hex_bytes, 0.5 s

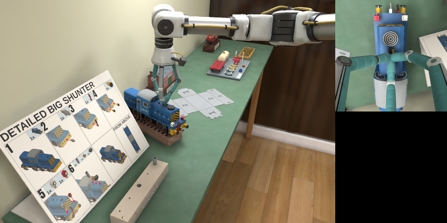R -10 517 945, 0 100 0, -95 0 -30, 0, tips 0 -6 199, 5 2 199, -4 2 200. Base. Camera 676, 0 51 86, 100 -1 0

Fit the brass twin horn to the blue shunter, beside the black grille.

8037FC841800800800E9480083D7E17AD7D37D384F7D37D6800800800
